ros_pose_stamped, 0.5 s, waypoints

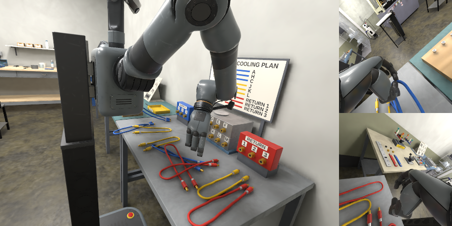R 243 -359 996, 0 0 -100, -77 -64 0, 13, tips 17 26 108, 26 67 109, 6 44 75, -13 40 67. L 253 394 954, 6 -1 -100, 99 -10 6, 0, tips 17 -36 108, 24 -52 109, 6 -45 63, -14 -43 56. Base. Camera -91 -737 1279, 46 83 -30, 88 -46 8
right_pose: {position: {x: 0.2431, y: -0.3586, z: 0.9960}, orientation: {x: 0.905, y: -0.425, z: -0.002, w: 0.002}}
right_gripper: {position: 0.0129}
right_thumb: {thumb_x: 0.0173, thumb_y: 0.0260, thumb_z: 0.1075}
right_index: {index_x: 0.0258, index_y: 0.0668, index_z: 0.1094}
right_middle: {middle_x: 0.0056, middle_y: 0.0439, middle_z: 0.0753}
right_ring: {ring_x: -0.0131, ring_y: 0.0401, ring_z: 0.0672}
left_pose: {position: {x: 0.2533, y: 0.3943, z: 0.9545}, orientation: {x: 0.743, y: 0.669, z: 0.018, w: 0.022}}
left_gripper: {position: 0.0000}
left_thumb: {thumb_x: 0.0170, thumb_y: -0.0363, thumb_z: 0.1079}
left_index: {index_x: 0.0243, index_y: -0.0516, index_z: 0.1094}
left_middle: {middle_x: 0.0056, middle_y: -0.0451, middle_z: 0.0631}
left_ring: {ring_x: -0.0135, ring_y: -0.0425, ring_z: 0.0562}
base: {forward: 0.0000, left: 0.0000, turn_left: 0.000}

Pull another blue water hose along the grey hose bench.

right_pose: {position: {x: 0.2434, y: -0.3589, z: 0.9958}, orientation: {x: 0.905, y: -0.425, z: -0.002, w: 0.002}}
right_thumb: {thumb_x: 0.0177, thumb_y: 0.0259, thumb_z: 0.1070}
right_index: {index_x: 0.0256, index_y: 0.0670, index_z: 0.1095}
right_middle: {middle_x: 0.0056, middle_y: 0.0434, middle_z: 0.0751}
right_ring: {ring_x: -0.0131, ring_y: 0.0406, ring_z: 0.0670}
left_pose: {position: {x: 0.2052, y: 0.3993, z: 0.8661}, orientation: {x: 0.743, y: 0.669, z: 0.006, w: 0.009}}
left_gripper: {position: 0.0003}
left_thumb: {thumb_x: 0.0205, thumb_y: -0.0565, thumb_z: 0.0956}
left_index: {index_x: 0.0233, index_y: -0.0326, index_z: 0.0944}
left_middle: {middle_x: 0.0056, middle_y: -0.0446, middle_z: 0.0634}
left_ring: {ring_x: -0.0134, ring_y: -0.0426, ring_z: 0.0561}
